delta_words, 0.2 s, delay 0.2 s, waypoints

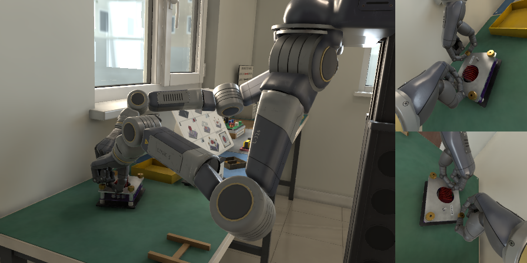R -228 343 924, 0 100 0, -54 0 -84, 3, tips 19 34 106, 19 59 108, 7 45 70, -10 42 62, -22 40 56. L -205 348 820, -9 99 8, 73 12 -68, 0, tips 17 -41 104, 20 -51 106, 7 -45 63, -10 -43 56, -22 -42 51. Base. Camera 386, 1 21 98, 100 -5 0

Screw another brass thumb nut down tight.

R right 0 cw 1 tipright 1 open 4t494498499i505504499m500500500r500500500l500500500 L right 1 down 13 near 2 tipnear 1 tipright 1t501495500i501506498m500500501r500501501l500500500 B500500500
